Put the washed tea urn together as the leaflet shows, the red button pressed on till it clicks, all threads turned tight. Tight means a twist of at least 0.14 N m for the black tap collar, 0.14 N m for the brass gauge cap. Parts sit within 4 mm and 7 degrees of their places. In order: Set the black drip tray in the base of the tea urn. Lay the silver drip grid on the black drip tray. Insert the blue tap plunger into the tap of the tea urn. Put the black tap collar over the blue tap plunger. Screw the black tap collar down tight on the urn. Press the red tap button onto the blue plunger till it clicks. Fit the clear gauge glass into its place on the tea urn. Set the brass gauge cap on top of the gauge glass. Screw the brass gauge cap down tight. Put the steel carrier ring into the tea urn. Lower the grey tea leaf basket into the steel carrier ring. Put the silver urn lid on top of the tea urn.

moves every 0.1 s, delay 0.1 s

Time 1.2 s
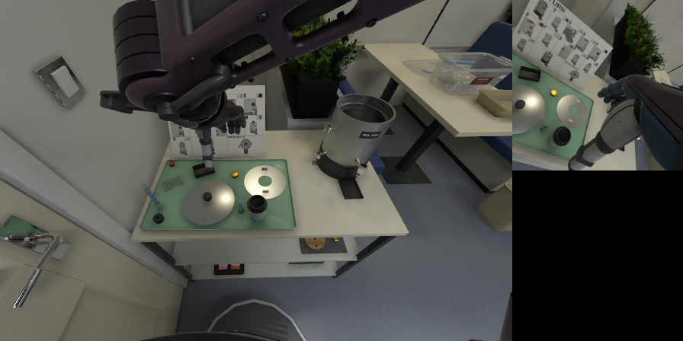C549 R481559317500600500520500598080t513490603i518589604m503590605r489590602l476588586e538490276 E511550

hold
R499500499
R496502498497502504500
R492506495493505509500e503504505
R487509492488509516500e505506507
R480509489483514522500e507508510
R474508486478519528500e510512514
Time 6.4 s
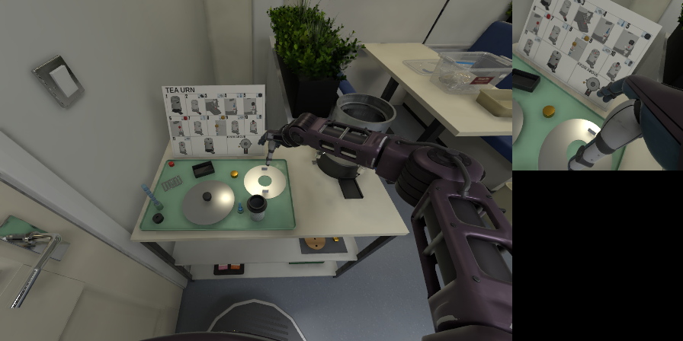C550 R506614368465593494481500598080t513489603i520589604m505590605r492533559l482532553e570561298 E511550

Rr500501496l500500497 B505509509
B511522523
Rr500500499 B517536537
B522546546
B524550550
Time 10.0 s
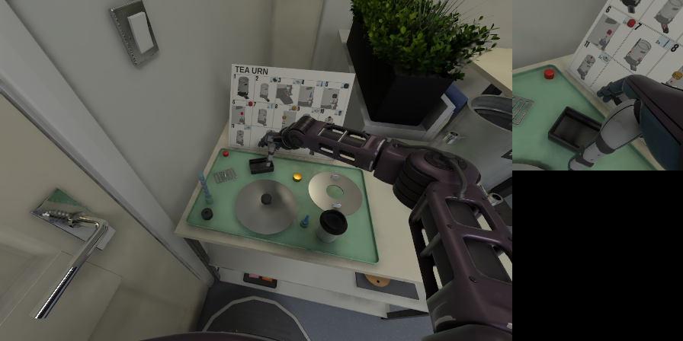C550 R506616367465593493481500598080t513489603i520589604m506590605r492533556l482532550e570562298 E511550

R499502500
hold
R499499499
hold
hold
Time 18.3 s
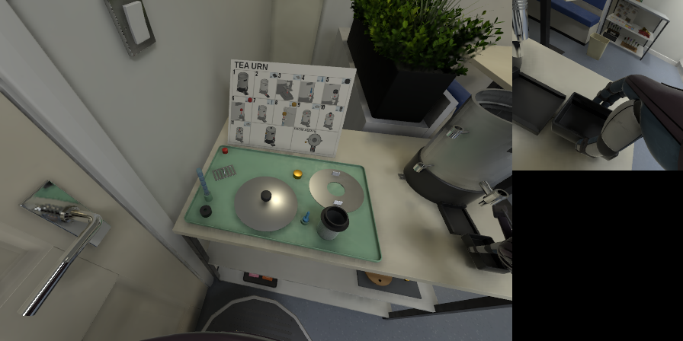C549 R640622288507594533598499481050t513508604i520571605m505571605r491535547l482536543e615554217 E511550

R501505512
R502502516
R503500519501500500500
R503500520
R503500520
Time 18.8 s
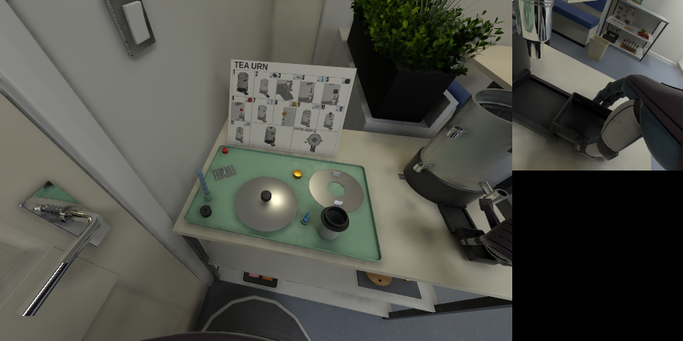C549 R641624294509594533598498480050t513508604i520571605m505571605r491535547l482536543e615556223 E511550

R503500520
R503500518
R502500517501500500500e500501516
R502500515e500499515
R502500514501500499500e499500513
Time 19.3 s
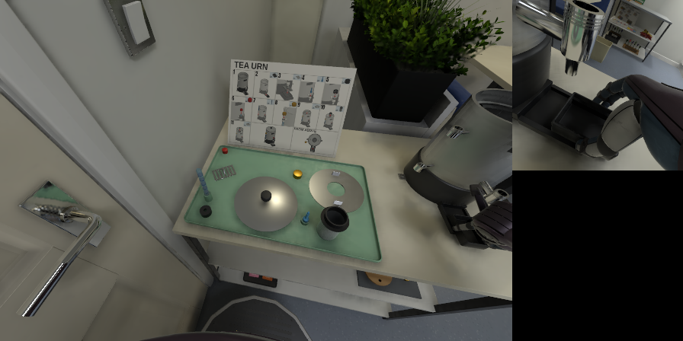C549 R643624305508594534598498480050t513508604i520571605m505571605r491535547l482536543e615557233 E511550

R502500512
R501500511
R501500510501500500500
R501500509
R500501507
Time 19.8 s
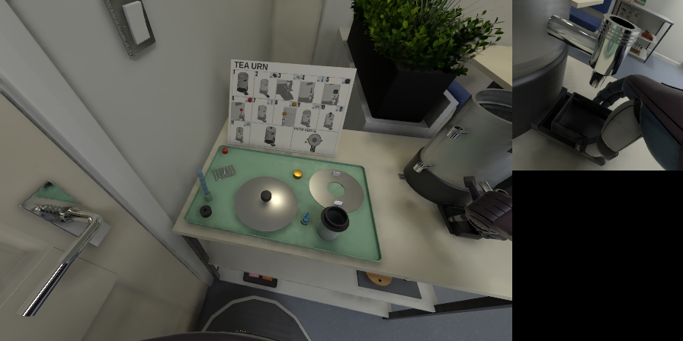C549 R644625310509593535598498480050t513508604i520571605m505571605r491535547l482536543e615558237 E511550

R500501506
hold
hold
Rt501524496i498487499m501488498r500501500
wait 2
Rt500512499i500493500m500494499
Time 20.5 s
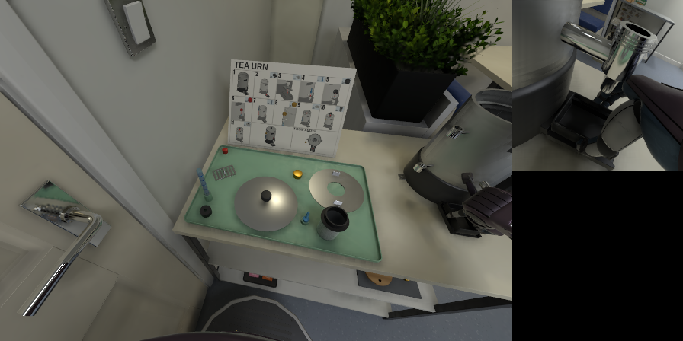C549 R645625312509593535598498480052t513507604i519572605m506572605r492536547l482536543e615559239 E511550

Rt501500500i501500500m499500500r500499500
Rt500498500i500502500m499502500
Rt500496500i500504500m500504500
Rt500491500i500509500m500509500r500500501l500499501
Ri500506500m500510500r500499505l501497503
Rt500496500m500510500l500499503
Rm500501500l501499503
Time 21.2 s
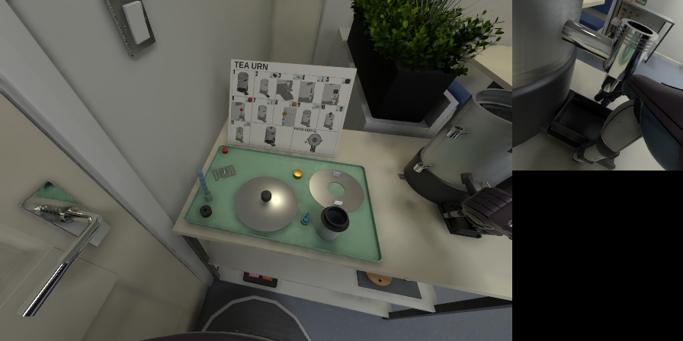C549 R644625312509593535598498480070t513498604i519580605m505582605r492534551l482533545e615559239 E511550

Rt500501500m500497500r500500502l500500504
Rt500501500r500500502
Rl500500503
Rr500500502
hold
R499498499
R498490495r500500501
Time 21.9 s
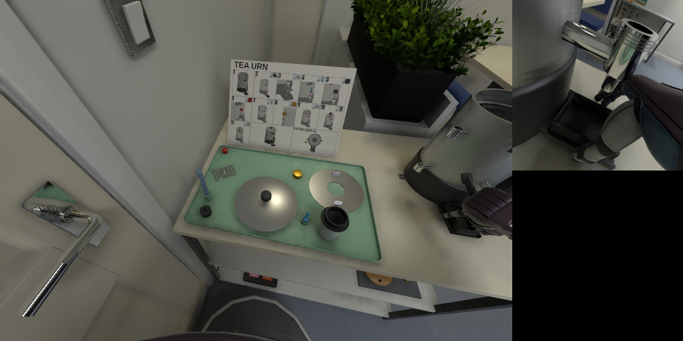C549 R644625312509593535598498480068t513499605i519580605m505580605r492534555l482533550e615559239 E511550

R496480489
R493470480
R489464474499498500500
R480465477498492500500
R471469485497485499500
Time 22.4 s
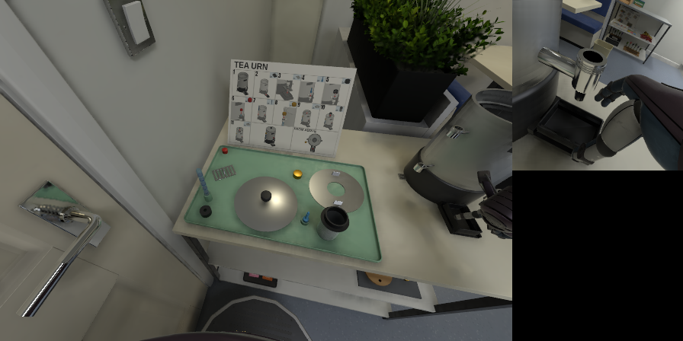C549 R641613304508594534598498482068t513499605i519580605m505580605r492534555l482533550e616554226 E511550

R465476495497481499500i501500500
R463480501497479499500
R463484504496479499500
R463485505496479499500
R463485505496479500500
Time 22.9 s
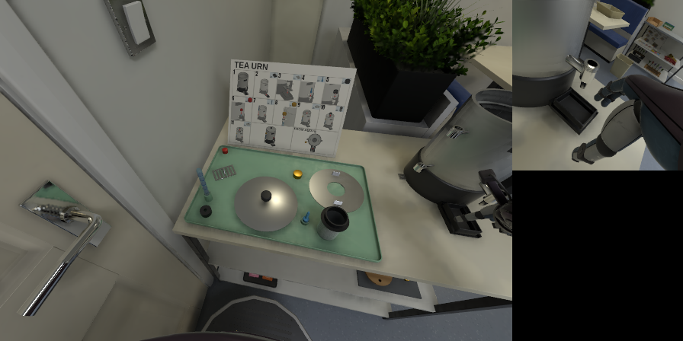C549 R624602303500595530599496515068t513499605i520580605m505580605r492534555l482533550e615553220 E511550

R463484505497479500500
R462484505497479499500
R462485505497479499500
R463486506497479499500
R464488507497479499500
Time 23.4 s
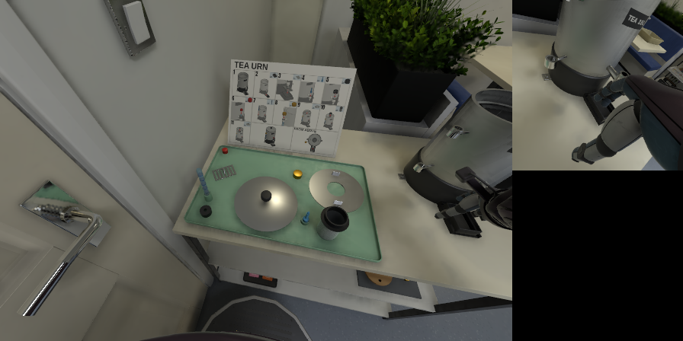C549 R606595305491597523587496549068t513499605i520580605m505580605r492534555l482533550e615552220 E511550

R463489508497479498500
R464491508497479498500
R463493510497479498500
R464496511498479498500
R464498512498479498500
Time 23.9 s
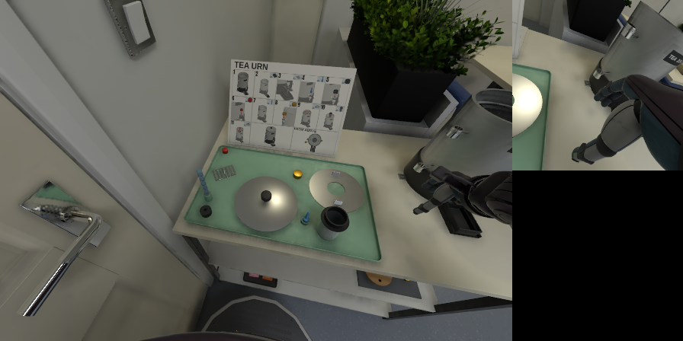C549 R588590309488598515564496577068t513499605i520580605m505580605r492534555l482533550e616552228 E511550

R464499512499480498500
R463501513499479497500
R464503514499479497500
R464505516500479497500
R464506517500480497500
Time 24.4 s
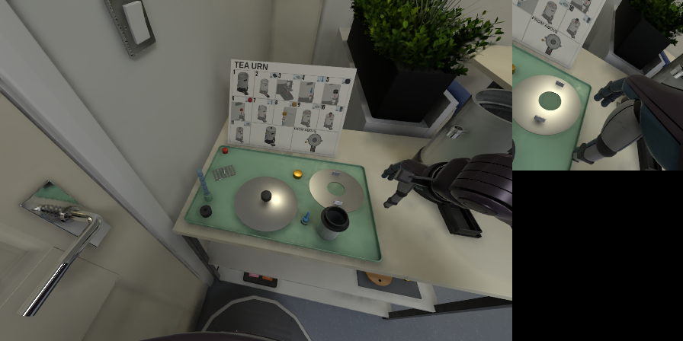C549 R573591314489599509536496593068t513499605i520580605m505580605r492534555l482533550e615552238 E511550

R465507516500480496500
R465507516500479496500
R465507516500479497500
R464506516500479497500
R464506516500480497500
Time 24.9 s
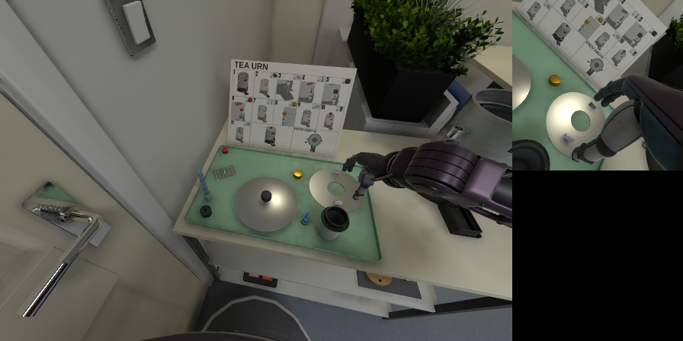C549 R554595323493600504498496600068t513499605i520580605m505580605r492534555l482533550e610555257 E511550

R464507516500480496500e487485531
R464507515501479496500e485483530
R465506515501479496500
R465506515501479497500
R465506516501480497500
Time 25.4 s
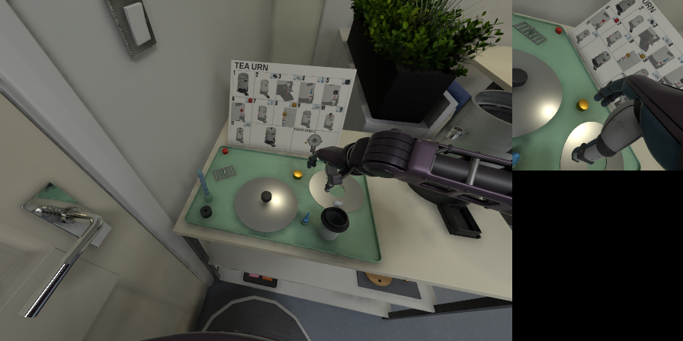C549 R537599331498600503463497593068t513499605i520580605m505580605r492534555l482533550e602552273 E511550

R464506516501479497500
R464506515501479497500
R465506515502480498500
R464506515502480498500e475499525
R465506515503479498500
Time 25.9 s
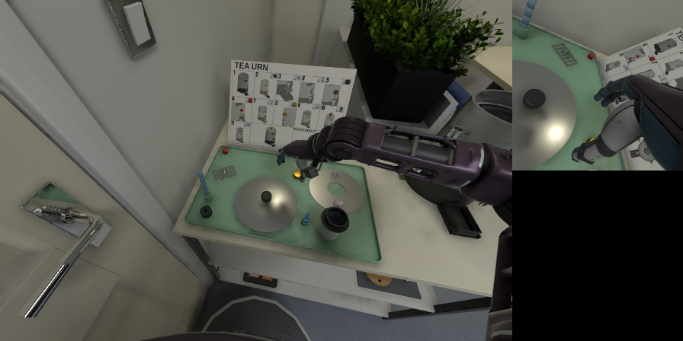C550 R520602339502600504433498574068t513499605i520580605m505580605r492534555l482533550e590553286 E511550

R464505515503479498500
R465506514503480498500
R465506514503480499500
R465506514504479499500
R465506514504479499500
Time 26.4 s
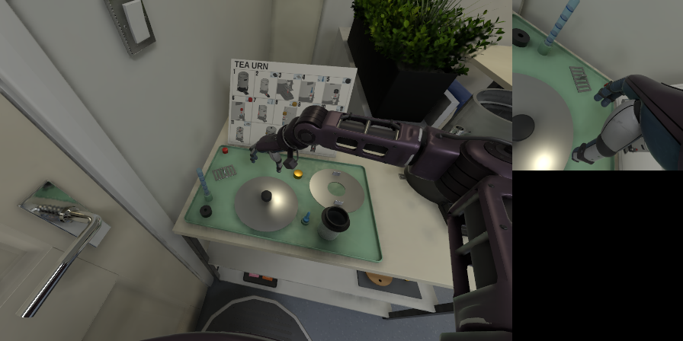C550 R503604347502600509411498545068t513499605i520580605m505580605r492534555l482533550e575555296 E511550

R465506514504479499500
R466506514504480499500
R466506515504480499500
R465506515504479498500
R467505514504480498500
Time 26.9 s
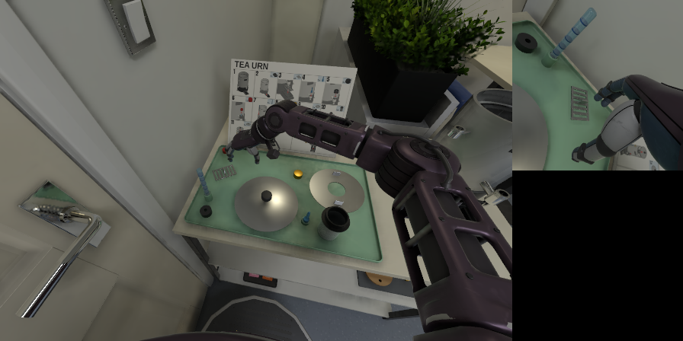C550 R486608355500599515401498511068t513499605i520580605m505580605r492534555l482533550e555561303 E511550

R469505512504482499500
R474506510504485499500
R479509509503487499500
R486513506502492499500
R492516502501496500500
